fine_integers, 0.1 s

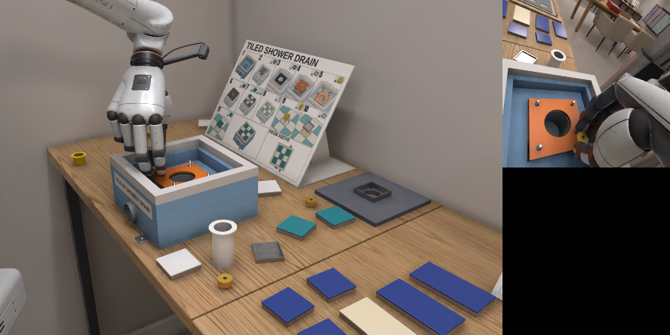R 411 -306 99, 0 -2 -100, -100 7 -1, 14, tips 21 48 176, 33 84 177, 9 84 178, -14 60 80, -31 59 72. Base. Camera -486 -464 492, 91 -4 -41, -3 -100 1
41076,-30639,9897,21357,-22918,245,1433,2131,4819,17593,3339,8394,17735,851,8369,17761,-1434,6006,7964,-3117,5943,7204,0,0,0

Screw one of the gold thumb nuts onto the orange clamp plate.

40982,-30652,9811,15225,-27479,72,43,2208,5765,17324,3258,8026,17619,833,7858,17534,-1465,6040,7946,-3037,5895,7265,1,0,-1
